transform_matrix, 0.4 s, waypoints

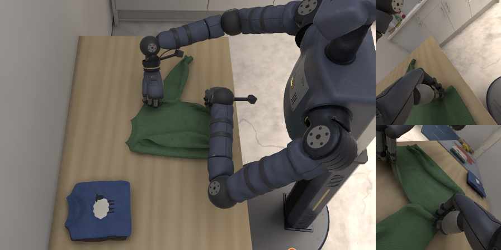R 544 -151 16, 0 0 -100, -21 98 0, 0, tips 15 38 125, 20 53 126, 4 51 125, -13 47 121, -28 49 109. L 317 -139 29, 0 4 -100, -11 99 4, 0, tips 16 -44 125, 22 -57 127, 2 -47 126, -13 -47 121, -28 -49 109. Base. Camera 407 780 1327, 1 -54 -84, -100 -9 4
right matrix: -0.977 -0.211 -0.002 0.544 -0.211 0.977 -0.002 -0.151 0.002 -0.002 -1.000 0.016; gripper: 0.000; thumb: 0.015 0.038 0.125; index: 0.020 0.053 0.126; middle: 0.004 0.051 0.125; ring: -0.013 0.047 0.121; little: -0.028 0.049 0.109
left matrix: -0.994 -0.114 0.000 0.317 -0.113 0.993 0.036 -0.139 -0.004 0.036 -0.999 0.029; gripper: 0.000; thumb: 0.016 -0.044 0.125; index: 0.022 -0.057 0.127; middle: 0.002 -0.047 0.126; ring: -0.013 -0.047 0.121; little: -0.028 -0.049 0.109
base: 0.000 0.000 0.000

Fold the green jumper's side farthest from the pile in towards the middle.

right matrix: -0.980 -0.201 -0.005 0.554 -0.200 0.980 -0.006 -0.147 0.006 -0.005 -1.000 0.024; thumb: 0.018 0.066 0.113; index: 0.019 0.035 0.119; middle: 0.004 0.045 0.122; little: -0.028 0.050 0.109
left matrix: -0.994 -0.114 0.002 0.315 -0.114 0.993 0.015 -0.139 -0.003 0.015 -1.000 0.030; thumb: 0.018 -0.074 0.112; index: 0.020 -0.037 0.119; middle: 0.005 -0.039 0.122; little: -0.028 -0.050 0.109
